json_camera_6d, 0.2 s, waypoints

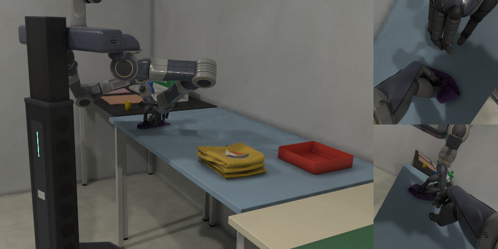R -139 -13 2071, -8 77 63, -13 -64 76, 20, tips 15 30 125, 21 64 125, 4 65 125, -13 65 122, -28 67 109. L -198 -8 2177, -36 91 21, -93 -34 -15, 1, tips 15 -35 126, 21 -50 126, 3 -52 126, -13 -47 121, -28 -49 110. Base. Camera 564, 2 -97 -25
{"right": {"position": [-0.139, -0.013, 2.071], "rotation": [-0.989, 0.015, -0.150, -0.125, -0.637, 0.760], "gripper": 0.020, "thumb": [0.015, 0.030, 0.125], "index": [0.021, 0.064, 0.125], "middle": [0.004, 0.065, 0.125], "ring": [-0.013, 0.065, 0.122], "little": [-0.028, 0.067, 0.109]}, "left": {"position": [-0.198, -0.008, 2.177], "rotation": [0.064, 0.251, -0.966, -0.929, -0.337, -0.149], "gripper": 0.001, "thumb": [0.015, -0.035, 0.126], "index": [0.021, -0.050, 0.126], "middle": [0.003, -0.052, 0.126], "ring": [-0.013, -0.047, 0.121], "little": [-0.028, -0.049, 0.110]}, "base": [0.000, 0.000, 0.000]}

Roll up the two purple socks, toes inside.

{"right": {"position": [-0.139, -0.013, 2.071], "rotation": [-0.989, 0.015, -0.150, -0.125, -0.637, 0.760], "gripper": 0.020, "thumb": [0.015, 0.030, 0.125], "index": [0.021, 0.065, 0.126], "middle": [0.004, 0.065, 0.126], "ring": [-0.013, 0.065, 0.121], "little": [-0.028, 0.066, 0.110]}, "left": {"position": [-0.198, -0.006, 2.178], "rotation": [0.064, 0.251, -0.966, -0.930, -0.337, -0.149], "gripper": 0.000, "thumb": [0.016, -0.053, 0.120], "index": [0.020, -0.041, 0.122], "middle": [0.004, -0.048, 0.124], "ring": [-0.012, -0.047, 0.121], "little": [-0.028, -0.050, 0.110]}, "base": [0.000, 0.000, 0.000]}
